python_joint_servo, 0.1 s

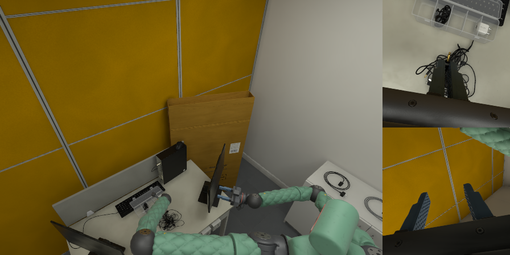R joints 68 1 -86 121 -2 -37 69, 421 448 551, 14 99 3, -99 14 0, 55. L joints 47 106 -83 107 56 -42 78, 459 882 232, 29 37 -88, 79 -61 0, 6. Torso joints 827. Camera -384 524 1702, 77 11 -63, 14 -99 1
right.servo_j([1.194, 0.020, -1.500, 2.113, -0.032, -0.637, 1.213])
right.gripper.move(0.055)
left.servo_j([0.829, 1.854, -1.454, 1.875, 0.974, -0.725, 1.361])
left.gripper.move(0.006)
torso.move(0.827)

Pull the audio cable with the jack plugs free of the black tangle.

left.servo_j([0.836, 1.914, -1.472, 1.920, 0.864, -0.547, 1.225])
left.gripper.move(0.000)
